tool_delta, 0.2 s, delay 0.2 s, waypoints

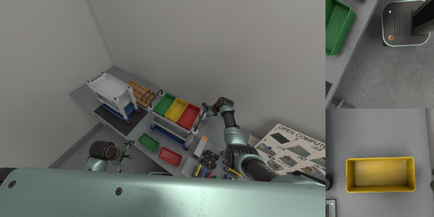R 306 740 443, -29 94 20, 57 0 82, 126, tips 0 -88 137, 12 87 139, -12 87 138. L -207 691 120, 16 99 2, -16 5 -99, 126, tips 0 102 126, 12 -102 129, -12 -101 130. Base. Head 3 55. Camera 828, 0 82 57, 100 0 0

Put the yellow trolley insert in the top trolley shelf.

R495500527500499499500t500500500i500500500m500500500 L500500500501500501500t500500500i500501501m500499500 B500499500
